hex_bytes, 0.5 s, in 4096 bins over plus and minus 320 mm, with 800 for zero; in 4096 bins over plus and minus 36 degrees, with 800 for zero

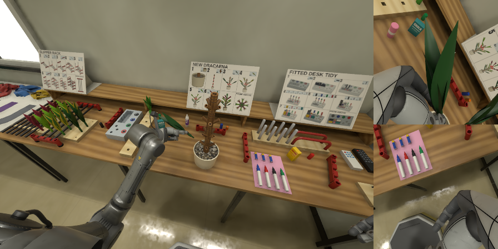R 434 445 68, -81 55 -18, 46 80 37, 14, tips 15 29 134, 16 72 136, 7 47 80, -11 44 71. L -10 503 475, 94 26 21, 33 -68 -66, 0, tips 17 -40 133, 18 -61 135, 7 -49 68, -11 -47 60. Base. Camera 714, 0 69 73, 100 0 0

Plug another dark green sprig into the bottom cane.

8027FE802800800800DCD8008008008008008008008008008008008007E082E87F7F082B803FFF800800800800800800800800800800800800800800800
